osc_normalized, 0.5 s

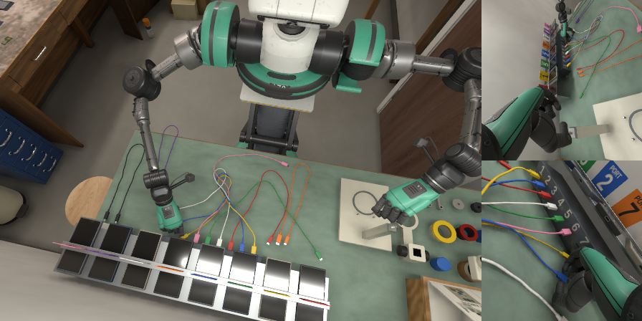R 555 -270 -4, 8 -6 -99, 84 54 3, 12, tips 17 28 106, 18 66 108, 7 44 74, -10 40 66, -21 39 60. L 442 360 231, 33 16 -93, -42 91 0, 14, tips 17 -27 106, 17 -67 108, 7 -44 74, -10 -40 66, -21 -39 60. Base. Camera 669 -9 909, -41 -9 -91, -20 98 0

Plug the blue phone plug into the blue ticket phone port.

[-0.011, 0.018, -0.011, 0.000, 0.000, 0.000, 0.82, 0.001, 0.016, 0.001, 0.000, -0.020, -0.003, 0.000, 0.000, 0.000, 0.000, 0.000, 0.000, 0.000, 0.000, 0.000, 0.000, 0.000, 0.000, 0.000, 0.000, 0.000, 0.70, 0.000, 0.000, 0.000, 0.000, 0.000, 0.000, 0.000, 0.000, 0.000, 0.000, 0.000, 0.000, 0.000, 0.000, 0.000, 0.000, 0.000, 0.000]
